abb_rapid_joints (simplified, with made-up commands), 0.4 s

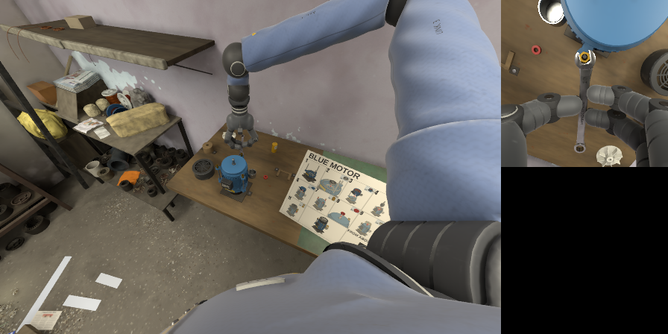R joints 115 37 -120 115 -68 11 96, 697 -190 175, 0 0 -100, 36 93 0, 3, tips 0 -14 159, 15 12 161, -15 11 161. Torso joints 746. Base. Head -20 49. Camera 130 -32 709, 61 -22 -76, -34 -94 0
MoveAbsJ [114.7,37.0,-120.4,115.0,-68.3,11.1,95.9], v10, fine, tool0;
g_MoveTo 3.1;
Set_thumb [0.0,-14.2,159.1];
Set_index [15.2,11.8,160.6];
Set_middle [-15.2,11.0,160.7];
Set_torso [746.5];
Set_base [0.0,0.0,0.0];
Set_head [-19.7,49.0];

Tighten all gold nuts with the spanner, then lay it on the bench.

MoveAbsJ [114.5,36.7,-120.4,113.9,-68.3,11.3,95.0], v20, fine, tool0;
g_MoveTo 0.0;
Set_thumb [0.0,-11.5,157.3];
Set_index [15.2,7.5,158.6];
Set_middle [-15.2,8.7,159.5];
Set_head [-19.7,48.9];
